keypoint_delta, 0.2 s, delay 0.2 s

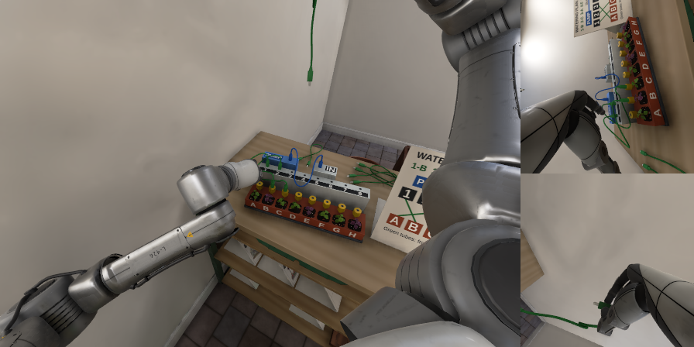R 69 -15 555, 48 50 72, -83 0 55, 0, tips 18 39 122, 19 61 123, 7 48 68, -11 46 60. L -58 433 462, -26 64 72, -93 5 -37, 74, tips 9 10 133, 16 -113 134, 7 -47 81, -11 -44 71. Base. Head -28 42. Camera 607, 0 67 74, 100 0 0

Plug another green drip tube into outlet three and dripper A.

R497500503499500501499500501t497514494i502488494m500500500r500500500 L500500500t500500500i500501500m500500500r500500500 B500500500 E501500
